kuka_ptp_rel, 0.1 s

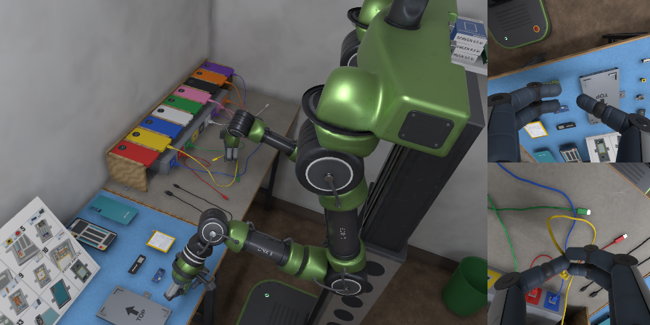R joints -9 -10 118 -35 -84 -119, 446 -226 102, 8 2 -100, -58 81 -3, 0, tips 0 -8 130, 12 5 131, -12 4 131. L joints 12 -26 133 -33 -81 -123, 327 332 122, 8 1 -100, 34 94 3, 18, tips 0 18 129, 12 -17 131, -12 -17 131. Torso joints 749. Base. Camera 76 763 1063, 21 -70 -68, -92 -37 9

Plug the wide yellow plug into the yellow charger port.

R: PTP_REL {A1 1.89, A2 1.15, A3 -1.54, A4 -0.73, A5 -1.12, A6 1.78}
L: GRIP(18.3)
